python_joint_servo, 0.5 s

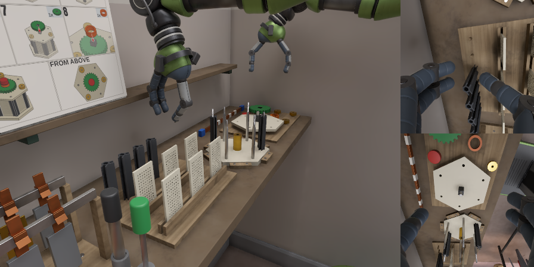R joints 0 -1 99 22 -63 164, 513 -157 203, -6 21 -98, -96 -28 0, 100, tips 0 -59 145, 12 58 147, -12 57 146. L joints 11 19 70 -8 -115 -20, 555 319 165, 22 -4 -97, -97 11 -22, 31, tips 0 24 145, 12 -24 146, -12 -24 147. Torso joints 842. Base. Camera 134 777 351, 55 -75 -36, -81 -58 -3
right.servo_j([0.005, -0.014, 1.732, 0.389, -1.097, 2.869])
right.gripper.move(0.100)
right.move_thumb(0.000, -0.059, 0.145)
right.move_index(0.012, 0.058, 0.147)
right.move_middle(-0.012, 0.057, 0.146)
left.servo_j([0.198, 0.338, 1.217, -0.143, -2.004, -0.352])
left.gripper.move(0.031)
left.move_thumb(0.000, 0.024, 0.145)
left.move_index(0.012, -0.024, 0.146)
left.move_middle(-0.012, -0.024, 0.147)
torso.move(0.842)
base.move(0.000, 0.000, 0.000)

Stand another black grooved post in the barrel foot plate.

right.move_thumb(0.000, -0.058, 0.145)
right.move_index(0.012, 0.058, 0.146)
right.move_middle(-0.012, 0.058, 0.146)
left.servo_j([0.212, 0.437, 0.906, -0.049, -1.814, -0.110])
